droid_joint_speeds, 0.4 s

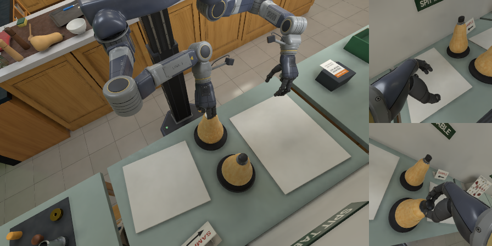R joints 6 96 -95 107 63 -103 121, 416 -1 246, 0 0 -100, 93 -38 0, 25, tips 15 27 124, 24 66 125, 5 67 126, -10 43 56, -22 42 50. L joints 91 70 -86 105 90 -61 5, 440 309 217, -7 -35 -93, -98 18 0, 70, tips 15 -5 124, 24 -89 125, 6 -89 125, -10 -40 66, -21 -39 60. Torso joints 636. Base. Camera 757 -198 866, -48 11 -87, 45 88 -14

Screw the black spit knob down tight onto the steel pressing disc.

[-0.01, 0.04, -0.03, -0.01, 0.03, 0.03, 0.02, 0.64, 0.000, -0.025, 0.003, -0.002, 0.020, 0.003, 0.000, 0.020, 0.003, 0.000, 0.000, 0.000, 0.000, 0.000, 0.000, 0.00, 0.00, 0.00, -0.01, 0.00, 0.00, -0.01, 0.28, 0.000, 0.000, 0.000, 0.000, 0.000, 0.000, 0.000, 0.000, 0.000, 0.000, 0.000, 0.000, 0.000, 0.000, 0.000, -0.001, 0.000, 0.000, 0.000]
